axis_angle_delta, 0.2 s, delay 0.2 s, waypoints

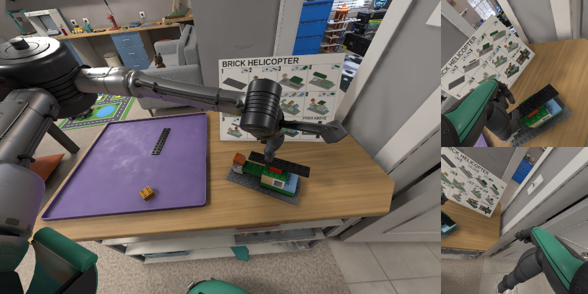R 390 -304 357, 0 1 -100, 100 -1 0, 96, tips 15 -12 123, 21 106 124, 4 106 125, -13 107 122, -28 104 102. L 488 30 131, -1 0 -100, -99 14 1, 5, tips 18 -32 106, 18 -61 108, 7 -43 73, -10 -41 65, -22 -40 58. Base. Camera 180 31 460, 63 31 -71, 36 -93 -8

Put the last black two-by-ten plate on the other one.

right position: 0.0 0.1 0.1; rotation: -0.50 -0.24 0.83 0.7
left position: 1.5 10.2 -1.0; rotation: -0.01 0.03 -1.00 14.1; gripper: 2.7; thumb: -0.2 1.5 0.1; index: -0.2 -1.4 0.0; middle: 0.0 0.0 0.0; ring: 0.0 0.0 0.0; little: 0.1 0.0 0.1
base: 0.0 0.0 0.0
